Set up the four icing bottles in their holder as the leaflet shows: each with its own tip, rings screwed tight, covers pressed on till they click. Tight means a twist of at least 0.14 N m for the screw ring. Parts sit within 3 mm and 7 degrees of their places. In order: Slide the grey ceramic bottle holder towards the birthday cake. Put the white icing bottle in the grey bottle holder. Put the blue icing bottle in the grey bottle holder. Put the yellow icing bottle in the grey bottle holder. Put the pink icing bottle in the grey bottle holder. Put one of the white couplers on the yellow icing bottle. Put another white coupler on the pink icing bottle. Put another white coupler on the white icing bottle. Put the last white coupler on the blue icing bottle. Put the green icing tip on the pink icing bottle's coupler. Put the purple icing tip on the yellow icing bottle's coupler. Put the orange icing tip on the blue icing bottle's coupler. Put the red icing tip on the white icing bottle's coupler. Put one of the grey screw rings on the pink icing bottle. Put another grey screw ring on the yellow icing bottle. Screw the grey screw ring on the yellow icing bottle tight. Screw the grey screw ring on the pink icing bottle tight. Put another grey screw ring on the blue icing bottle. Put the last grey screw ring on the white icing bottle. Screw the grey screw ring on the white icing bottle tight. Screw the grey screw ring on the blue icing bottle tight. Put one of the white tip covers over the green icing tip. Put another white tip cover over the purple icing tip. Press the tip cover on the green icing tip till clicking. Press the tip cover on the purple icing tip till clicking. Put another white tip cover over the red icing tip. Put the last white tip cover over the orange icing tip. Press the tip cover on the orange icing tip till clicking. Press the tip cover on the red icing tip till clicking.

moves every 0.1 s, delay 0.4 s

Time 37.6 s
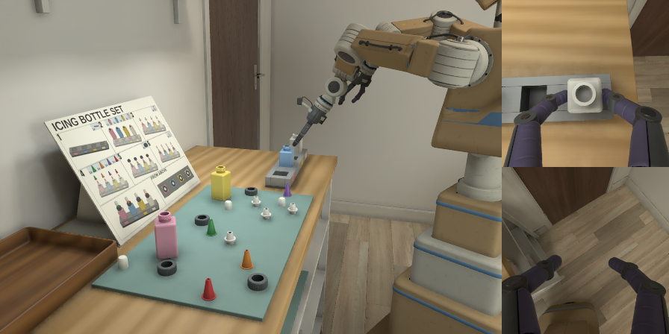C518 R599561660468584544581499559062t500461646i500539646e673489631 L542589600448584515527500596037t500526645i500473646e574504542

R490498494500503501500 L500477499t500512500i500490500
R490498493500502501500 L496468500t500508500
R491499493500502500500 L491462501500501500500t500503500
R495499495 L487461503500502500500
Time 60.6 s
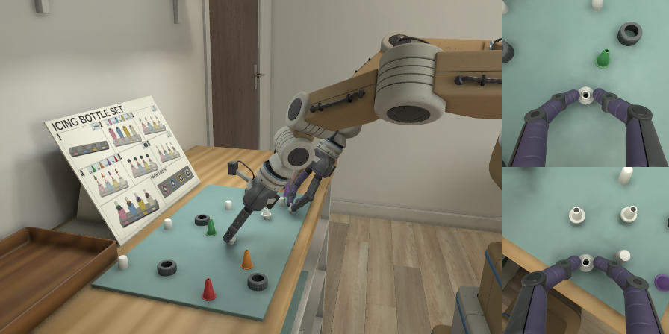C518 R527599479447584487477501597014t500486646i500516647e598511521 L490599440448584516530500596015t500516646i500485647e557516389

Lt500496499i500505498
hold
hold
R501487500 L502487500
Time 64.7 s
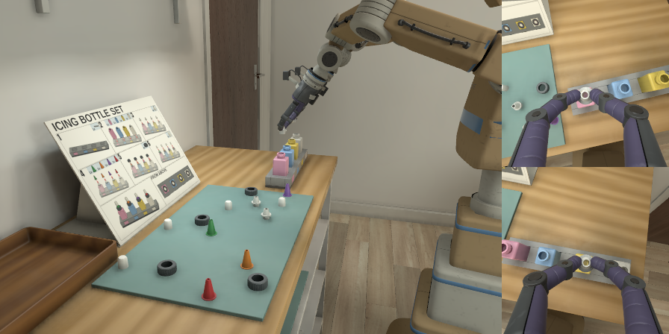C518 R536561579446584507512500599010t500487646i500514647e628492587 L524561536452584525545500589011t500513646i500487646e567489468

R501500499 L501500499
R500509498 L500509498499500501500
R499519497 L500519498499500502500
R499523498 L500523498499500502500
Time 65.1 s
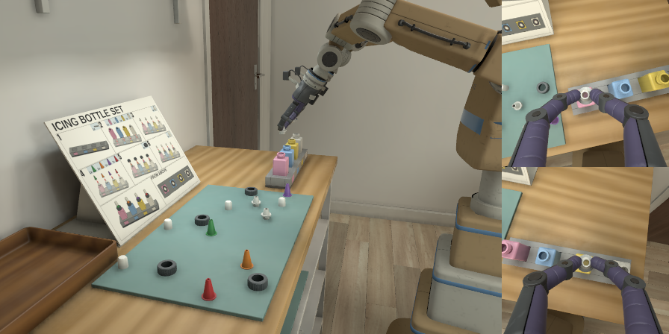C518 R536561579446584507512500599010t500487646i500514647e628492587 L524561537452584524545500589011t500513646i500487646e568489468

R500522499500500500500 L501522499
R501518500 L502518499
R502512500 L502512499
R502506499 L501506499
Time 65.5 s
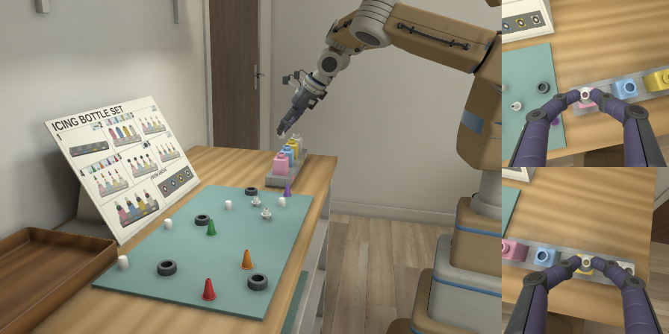C518 R535567578446584507512500599010t500487646i500514647e626497586 L523567536450584523545502589011t500513646i500487646e567493469

hold
hold
hold
hold
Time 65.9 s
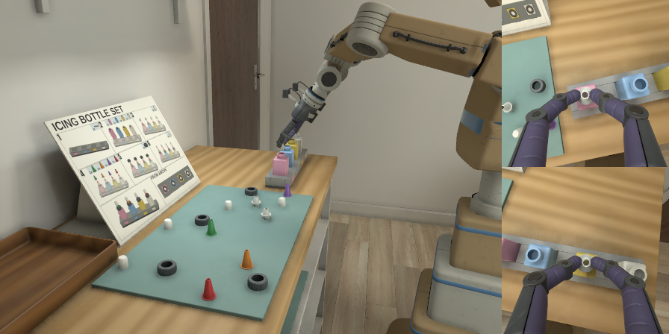C518 R535575578446584507512500599010t500487646i500514647e625500586 L523575536450583523545503589011t500513646i500487646e566497470

R502498500
R503498501 L501499501
hold
hold
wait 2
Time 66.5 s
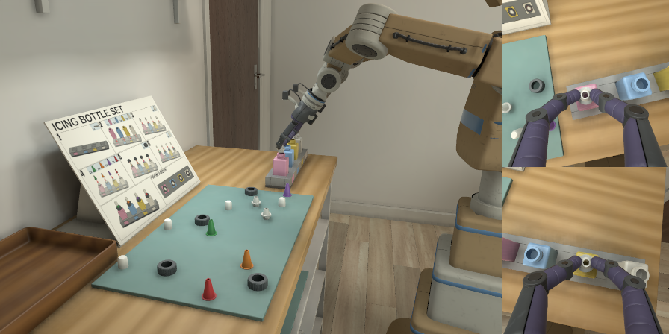C518 R535575579446584507512500599010t500487646i500514647e625500587 L523575536450583523545502589011t500513646i500487646e566497470

R501499500 L502499499
R501500500
R502501499 L502501499
R502502499 L502502499
R502503499 L501503499
R501504500 L501503499
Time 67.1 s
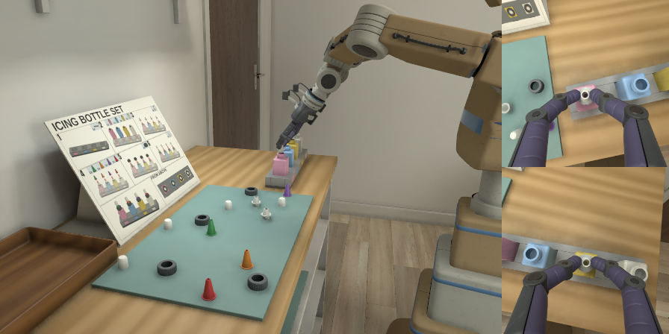C518 R535575579446584507512500599010t500487646i500514647e625501586 L523575537450583523545502589011t500513646i500487646e566497470

R501504500 L501503499
R502504499 L501503499
hold
R502500500 L502500500
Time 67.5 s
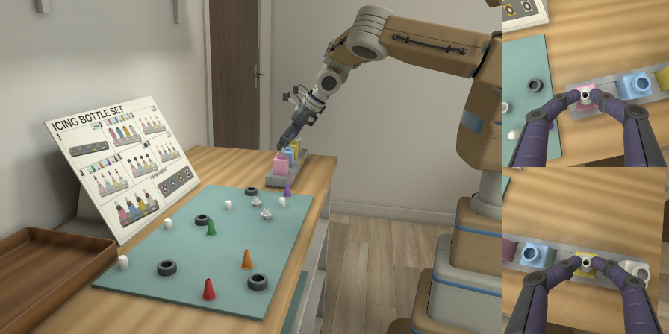C518 R535577579446584507512500599010t500487646i500514647e625502586 L523577536450583523545503589011t500513646i500487646e566498471

hold
hold
Ri500495499 L501499499
R502498500t500502499i500498499 L501498499t500499499i500502499
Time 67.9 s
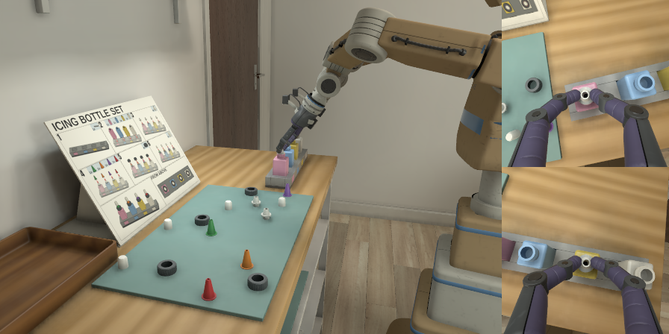C518 R535578579446584507512500599010t500487646i500514647e625503586 L523578536450583523545503589011t500513646i500487646e566499471

Rt500499500i500501500 Lt500501500i500499500
Rt500497500i500503500 Lt500502500i500497500
R501496499t500495500i500504500 L501496499t500504500i500495500
R502488499t500491500i500509500 L501486498t500509500i500492500
R502480498500499500500t500492500i500506500 L501476496500502500500
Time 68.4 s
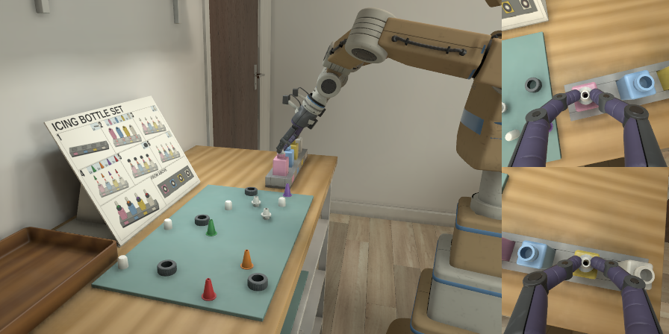C518 R535578579446584507512500599011t500487646i500514647e625503587 L524578536450583523545503589011t500514646i500486646e566499471

R503475494500495500500 L501473486500508500500
R504474490500491500500 L500476474500514500500
R505479486500488500500 L499482468501516499500
R505485485500487500500 L498487468501517499500
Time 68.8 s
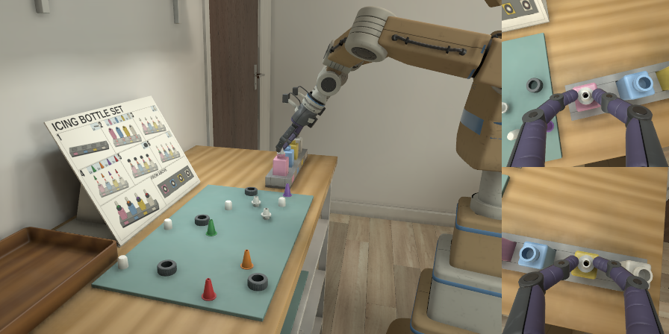C518 R535575579446584507512500599025t500480646i500521647e625500586 L523575536450583523546502589024t500521646i500480647e566496469

R505487486500487500500 L498489468500518499500
R504488487500487500500 L499489469500517498500
R504490489499489499500 L500490474500514498500
R504492491499491499500 L500492480500511499500
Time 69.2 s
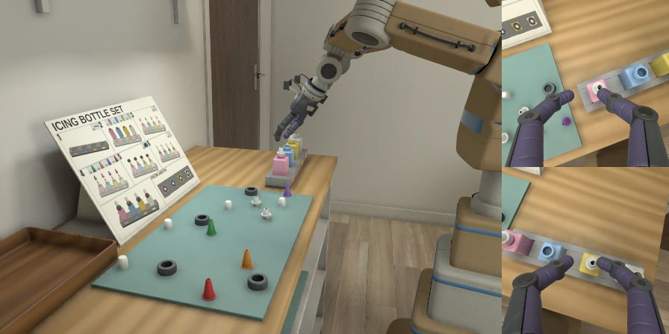C518 R536566574445584499498500600030t500476646i500523647e628494588 L523566526456583534562502578030t500524646i500477647e560490448

L501496490500506499500
hold
R502499501 L501498500500500500500
hold
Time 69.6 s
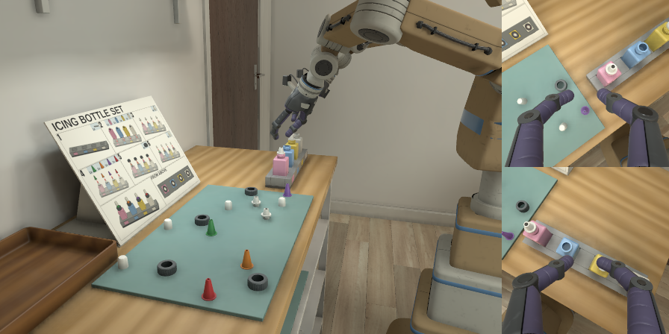C518 R537562568447584489480500598030t500476646i500523647e629492588 L522562514466584543579501562030t500524646i500477647e560489431

L501498500
B500507503
B501519509
B501532514
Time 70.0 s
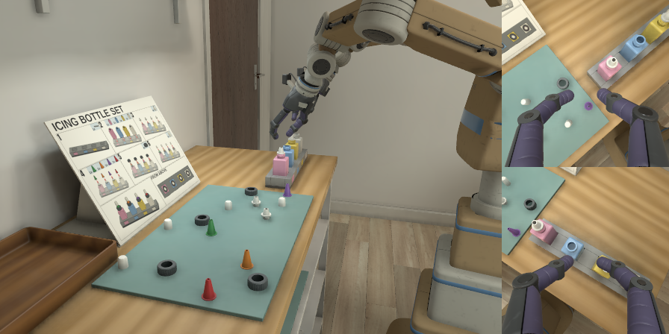C518 R537561567447584488478500598030t500476646i500523647e629492588 L522561512468584544581500559030t500524646i500477647e560489430

B501543519
B501553524
B500558527
B500561529
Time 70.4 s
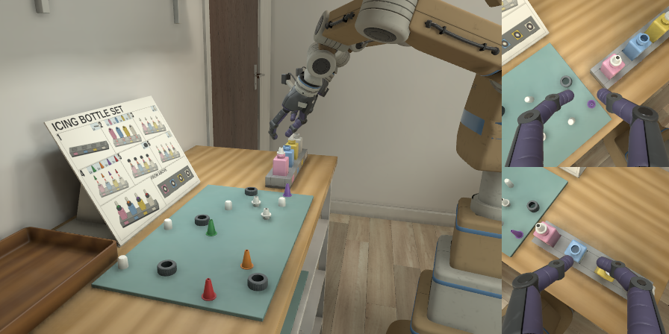C518 R534561561447584486476501597030t500476646i500523647e622492580 L519561506467584543580501560030t500524646i500477647e558489420

B500560528
B501556526
B501550523
B500540518
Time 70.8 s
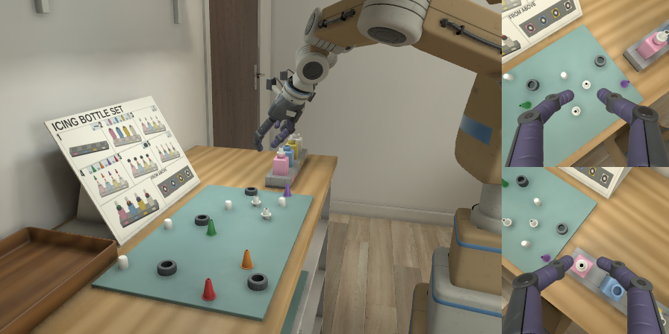C518 R518561529449584483469500595030t500476646i500523647e605492555 L508561472464584541575500566030t500524646i500477647e553489390

B500528513
B501514507
hold
hold
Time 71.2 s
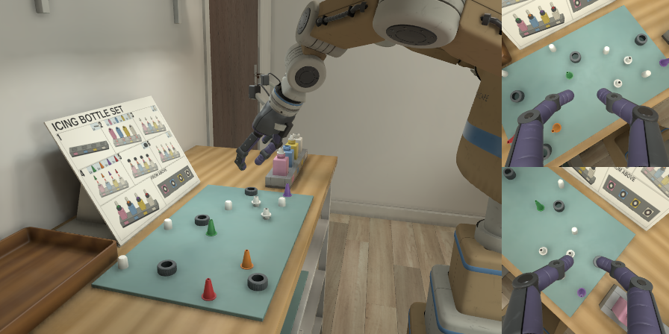C518 R504561494450584479462500592030t500476646i500523647e591492532 L499562437461584538570500572030t500524646i500477647e550489364

hold
hold
hold
hold
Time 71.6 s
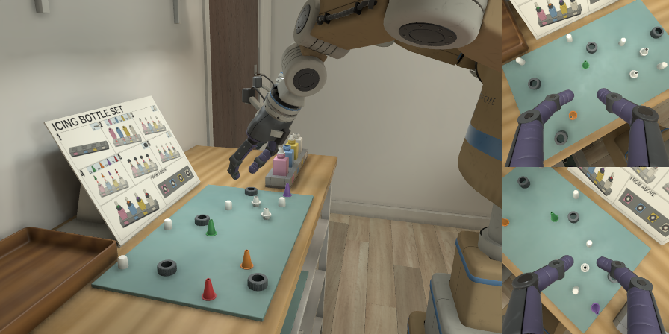C518 R503561491451584478461501592030t500476646i500523647e589492528 L498561434460584537569500573030t500524646i500477647e550489359

hold
R503511502
R503524501
R503535502
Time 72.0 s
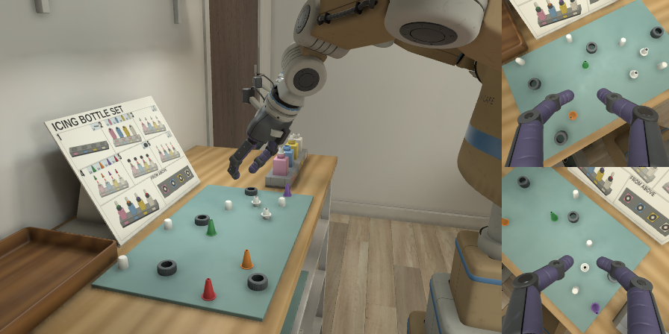C518 R503561490451584479460500592030t500476646i500523647e589492527 L498561432460584538569500573030t500524646i500477647e550489359

R503541502500500501500
R504545502
R504544503
R503538502
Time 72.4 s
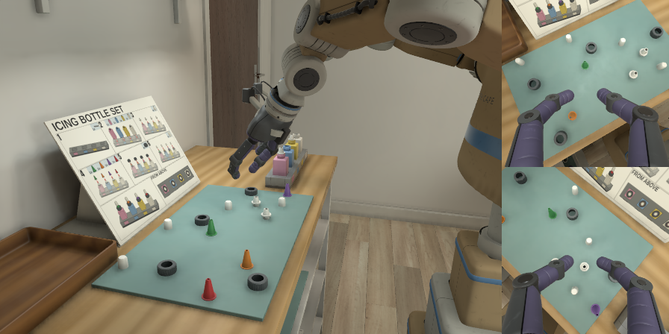C518 R503569490451584478461500592030t500476646i500523647e587497529 L498561433460584538569500573030t500524646i500477647e550489359

R502527501
R502514501
R503504500
hold
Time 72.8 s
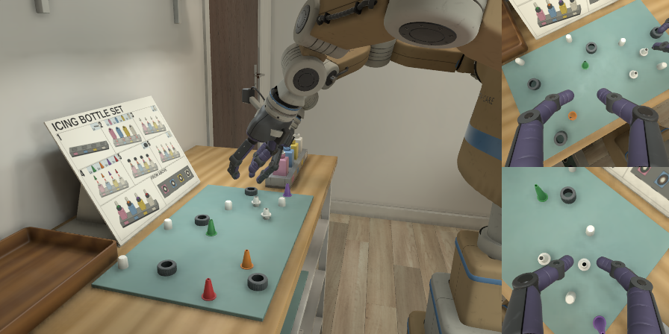C518 R504590491450584479461500592030t500476646i500523647e586509529 L498561433460584538569500573030t500524646i500477647e550489359

R502499501
R501500501t500506500i500495500
R501507500500501500500t500511500
R502514500t500505500i500495500
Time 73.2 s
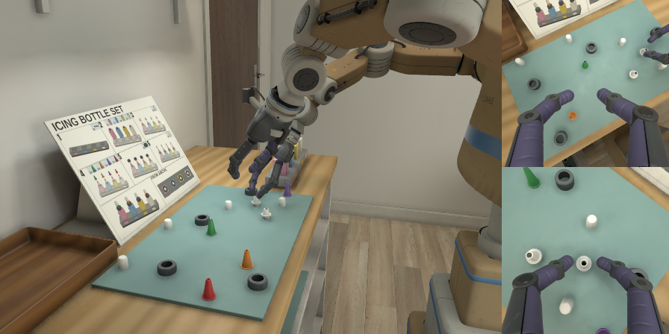C518 R504594491450584479461500592030t500476646i500523647e585511529 L498561433460584538569500573030t500524646i500477647e550489359

R502510501t500505500i500495500
R502503501i500495500
Rt500503499i500496499
Rt500504499i500495498
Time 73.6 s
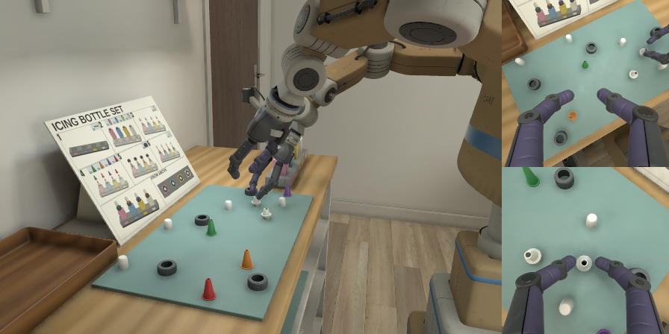C518 R504597491450584479461500592018t500484646i500519647e585514528 L498561433460584538569500573030t500524646i500477647e550489359

Rt500504499i500495498
hold
hold
hold
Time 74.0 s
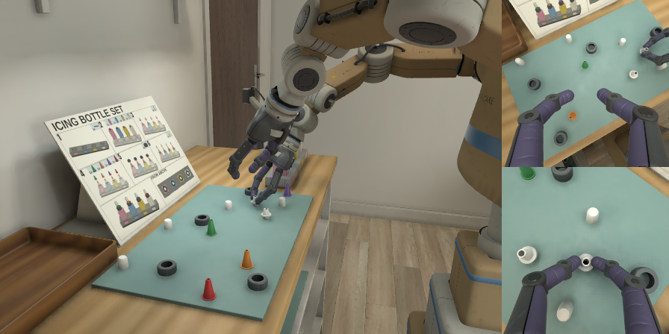C518 R504599491450584479461500592011t500487646i500514646e585515528 L498561433460584538569500573030t500524646i500477647e550489359

hold
R501499500
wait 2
R502498500
hold
R502496500 L502498502
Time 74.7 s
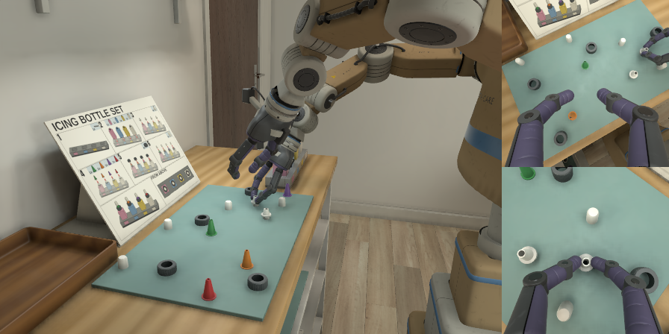C518 R504599491450584479461500592011t500487646i500515646e585515528 L498561433460584538569500573030t500524646i500477647e550489359

R502486501 L504498509500502500500
R502474505 L507498517500503500500
R502467517500502500500 L510499526500504500500
R503464528500504500500 L511499531500506500500
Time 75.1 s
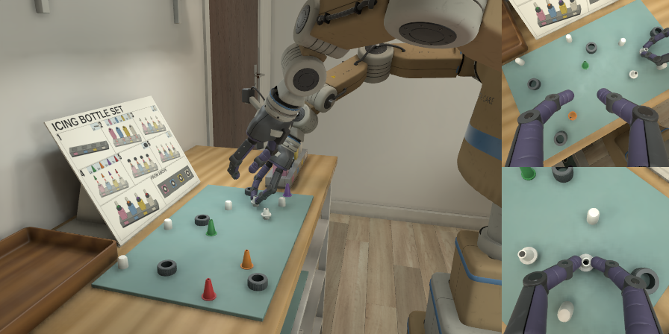C518 R504599491450584479461500592011t500487646i500515646e585515528 L498561433460584538569500573030t500524646i500477647e550489359

R503466536500505500500 L511498533500506500500
R502468540500506500500 L512498534500506500500
R503470540499506500500 L511498533500506501500
R503469541500506500500 L511498533500506501500
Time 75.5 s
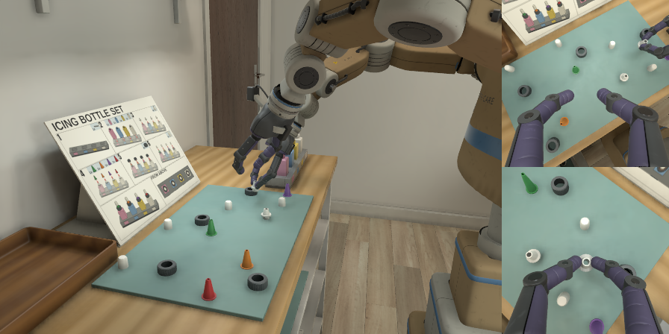C518 R504586497449584481464500593011t500487646i500515646e587505534 L501561443463584540573500568030t500524646i500477647e549489366

R503470539500506499500 L512498532500506500500
R502471538500505500500 L511499531501506500500
R502474534500505500500 L509499527501505500500
R502480525500504500500 L508498521500504500500
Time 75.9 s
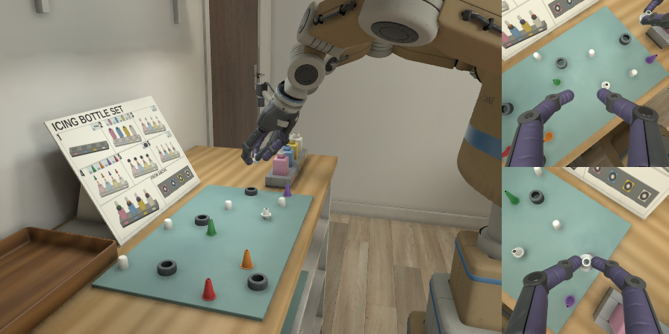C518 R505573515447583485473500596010t500487646i500515646e593497544 L506561458467584543579501561030t500524646i500477647e548489378

R502488513 L505498511
R502495504
R501498499
hold
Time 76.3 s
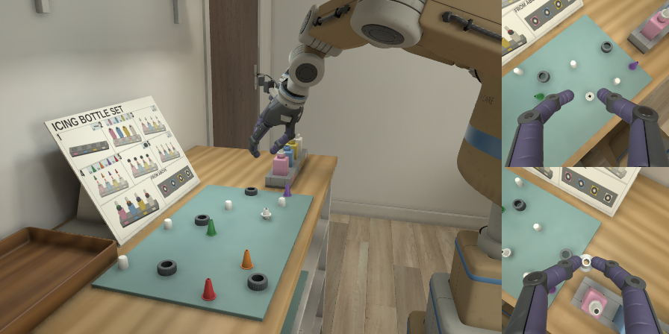C518 R505562530446583488480501598010t500487646i500515646e598492549 L510561470470584545584500555030t500524646i500477647e548490387

hold
hold
R501499498 L501499498
L501499497
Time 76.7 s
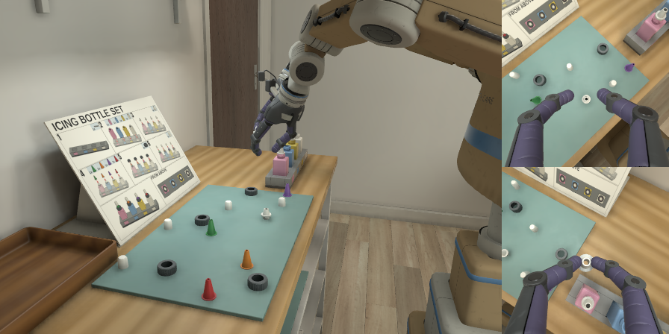C518 R506561531446583489480500598010t500487646i500515646e598491549 L510561471471584545584500554030t500524646i500477647e548490388

hold
hold
hold
R502498499 L501510499
L501524499
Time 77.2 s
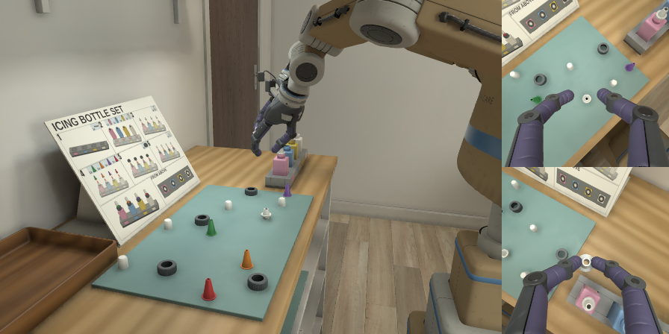C518 R505561530446583489480500598010t500487646i500515646e598491549 L510561470471584545584500554030t500524646i500477647e548490387

L501535500
R501499499 L501542500
L501545500501500501500
L502544499
L502537499
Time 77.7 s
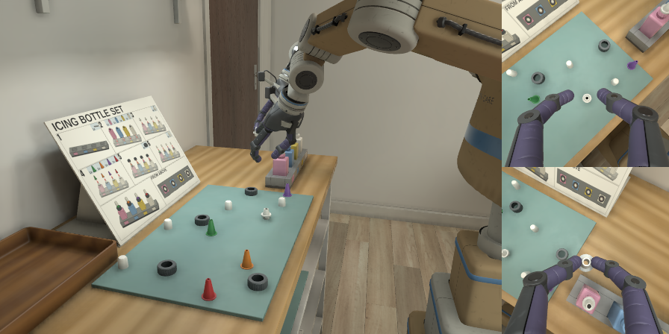C518 R505561530446583489480500598010t500487646i500515646e598491549 L510571470471584545584500554030t500524646i500477647e546495388

L501528499
L501515499
hold
L501499499
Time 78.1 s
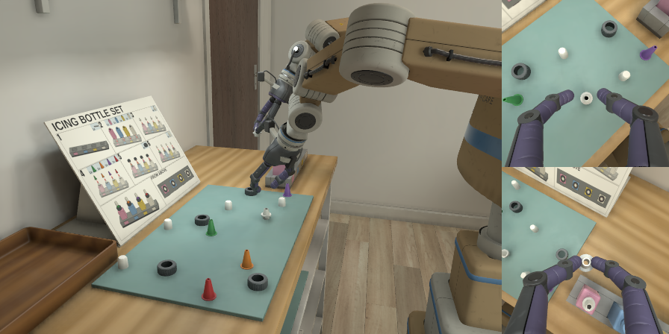C518 R505561530446583489480500598010t500487646i500515646e598491549 L510590471470584546584500554030t500524646i500477647e544507390

hold
L501500499t500494500i500506500
L502508498t500498499i500503499
L502516498t500496499i500505499
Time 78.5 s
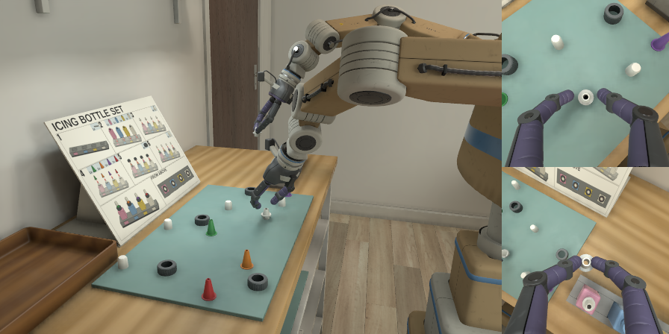C518 R505561530446583489480500598010t500487646i500515646e598491549 L510594471470584546584500554030t500524646i500477647e544510390

L501511499500500500500t500496500i500505500
L501502499t500497501i500503501
Lt500497501i500503501
Lt500498500i500501500
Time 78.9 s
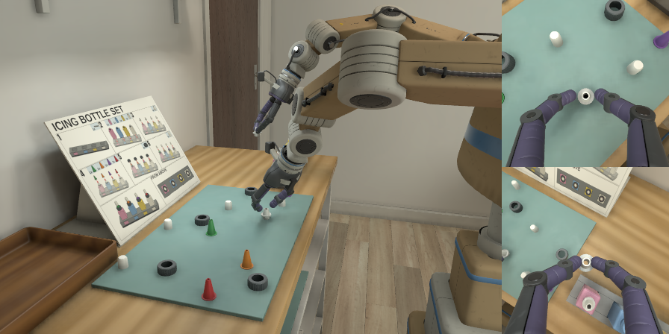C518 R505562530446583489480500598010t500487646i500515646e598491549 L510599470470584546584500554021t500519645i500482646e544513391

Lt500496499i500506498
Li500506498
Lt500497499
hold
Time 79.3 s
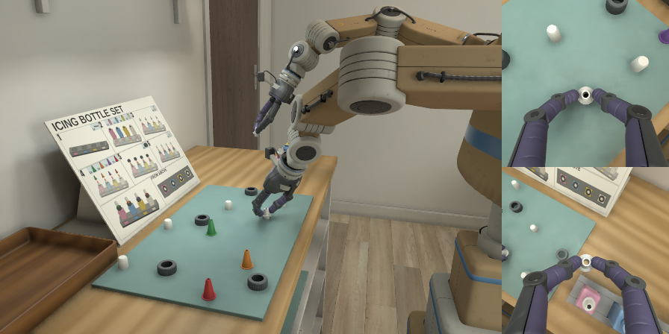C518 R505561530446583489480500598010t500487646i500515646e598491549 L510599470470584546584500554015t500516646i500485647e544513391

hold
R498498499500502500500 L501487500
R494498499500503500500 L500474501
R492498499501504500500 L495464506
R493499499501504500500 L491459512
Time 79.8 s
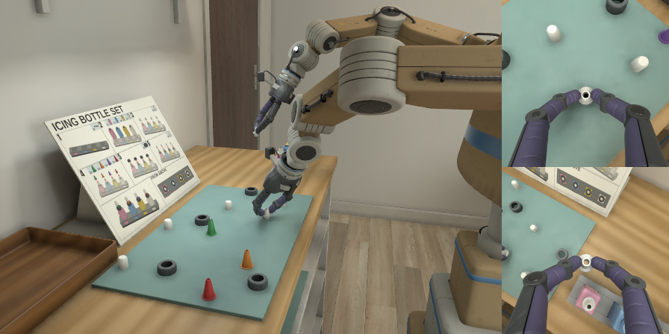C518 R505561530446583489480500598010t500487646i500515646e598491549 L510599470470584546584500554012t500515646i500487646e544513391

R493499499500504500500 L487457518
R492498500500504500500 L486459520499499499500
R492498500501504500500 L485459521
R492498499501504500500 L485460519
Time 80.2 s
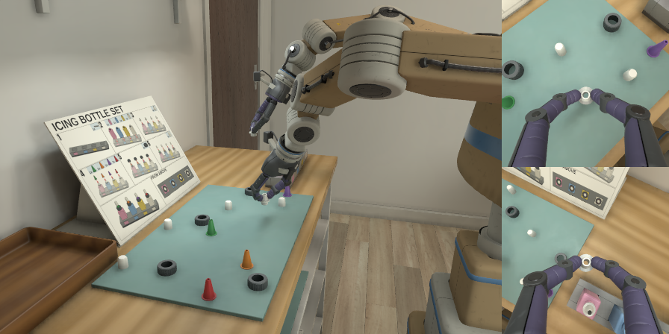C518 R501561530446584492486500599010t500487646i500515646e595492544 L507583474470584546584500554012t500515646i500487646e545505392

R493499499501504500500 L488466516
R494499498500504500500 L491474512
R496498498 L496484507
R500498499
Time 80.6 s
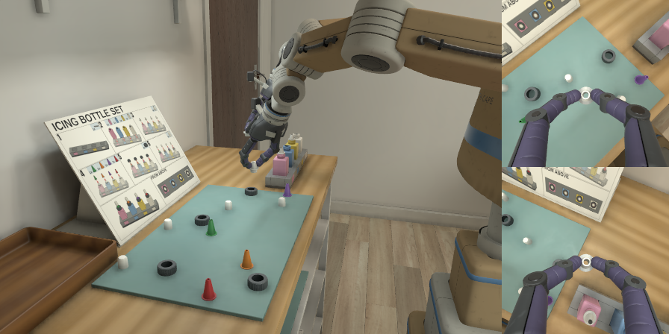C518 R497561530446584496491500600010t500487646i500515646e591494538 L500567483471584545584499555012t500515646i500487646e550498404

R502498499501500501500
hold
hold
hold
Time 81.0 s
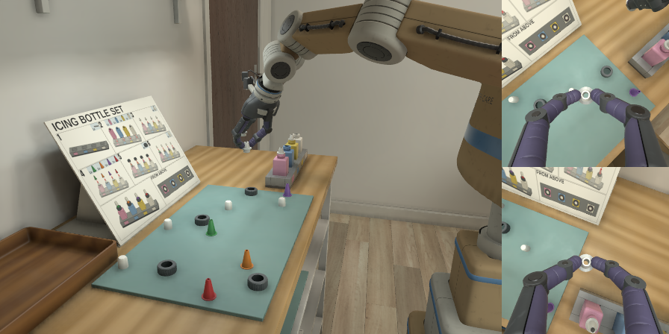C518 R495561530446584497494500600010t500487646i500515646e589495534 L498561486471584545584500555012t500515646i500487646e554496411

hold
R503499499 L502499497
R504499499
hold
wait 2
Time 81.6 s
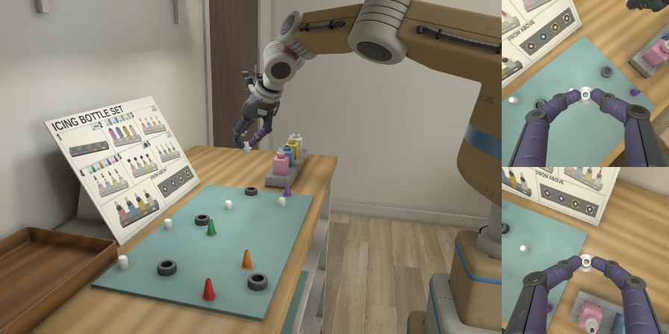C518 R495561530446584497494499600010t500487646i500515646e590495535 L498561486471584545584500555012t500515646i500487646e553496410

B500498496
B501492484
B502484467
R503499503499500500500 B503477453
B503472442
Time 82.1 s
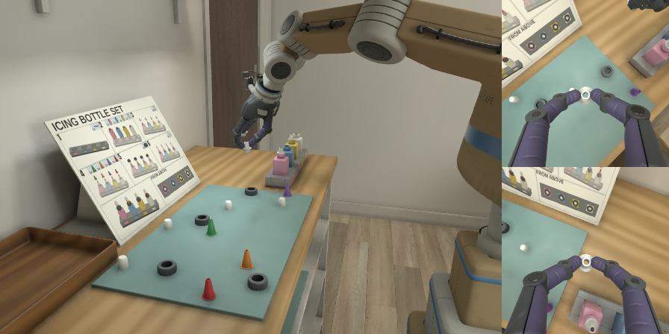C518 R496561531446584498495499600010t500487646i500515646e591495536 L498561487471584545584500555012t500515646i500487646e553496411

R503499501 B503468435
B503468434
B503470439
B503475449
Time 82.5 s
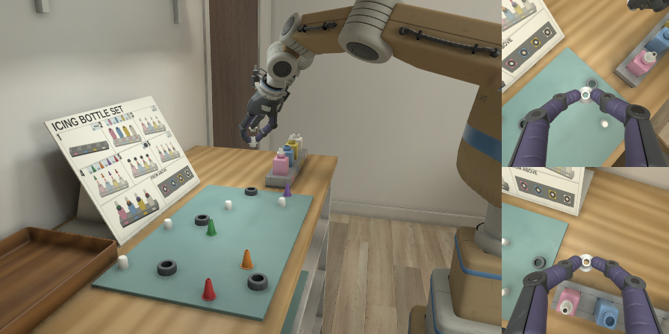C518 R507561554446584503506500600010t500487646i500515646e605495551 L505561510476584548589500545012t500515646i500487646e552496432

B502482463
B501490480
L500499495
hold
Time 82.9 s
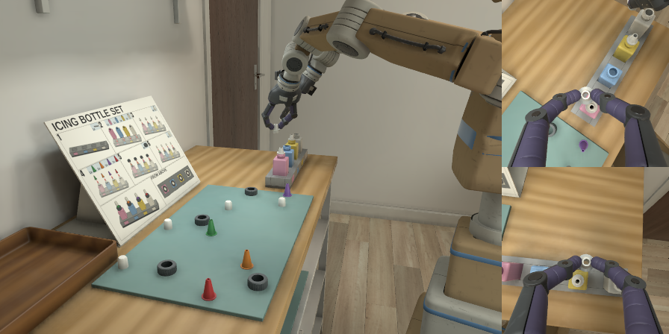C518 R534561591447584513524500597010t500487646i500515646e628495569 L524561548485584551596500528012t500515646i500487646e554496461

hold
hold
hold
hold
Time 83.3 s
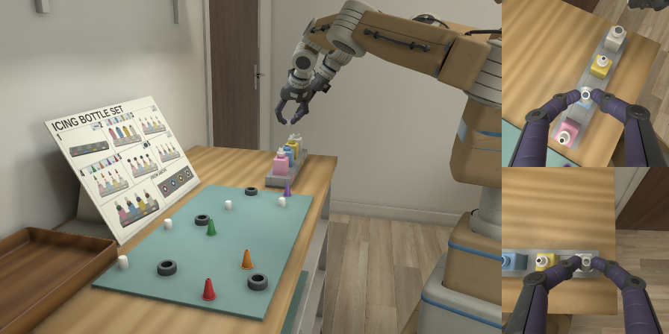C518 R542561599448584516529500596010t500487646i500515646e633495571 L529561557488584552597500523012t500515646i500487646e555496466

hold
R499509497501500501500 L500509498
R498520497502500502500 L498520498501500500500
R498525498502500502500 L499524499
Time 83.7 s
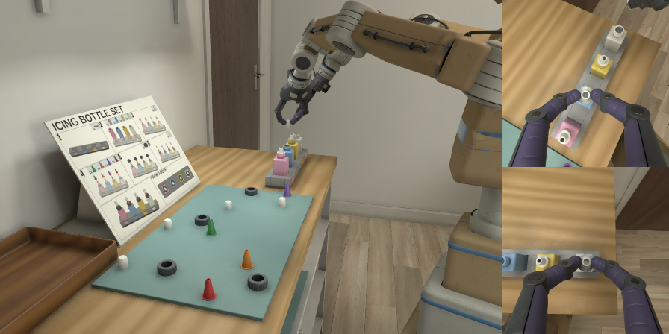C518 R543561600448584516529500596010t500487646i500515646e633495571 L530562557488584552597500523012t500515646i500487646e555496466

R500523498 L500522499
R502517498 L501517498
R502512499 L502512497
R502505499 L501506497
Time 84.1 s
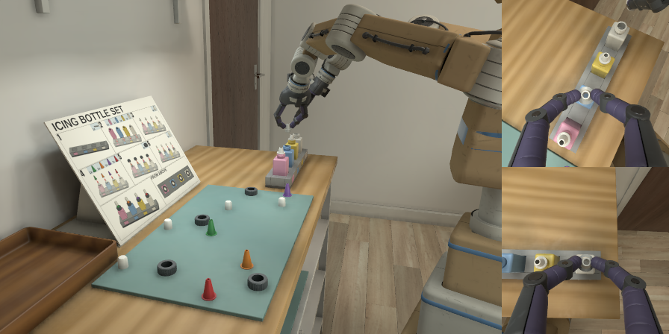C518 R541567599447583517529499596010t500487646i500515646e632499572 L529568557488584553597500523012t500515646i500487646e554500466

R502501498
L501499498
hold
hold
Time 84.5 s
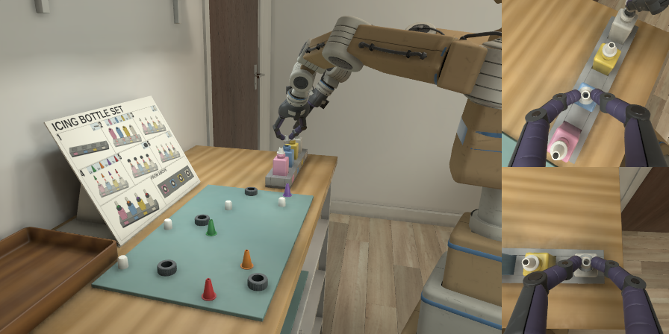C518 R541575599446583518529498596010t500487646i500515646e632503573 L529575557488584553597500523012t500515646i500487646e553504467

hold
R502498499 L501498499
R502498500 L502498499
hold
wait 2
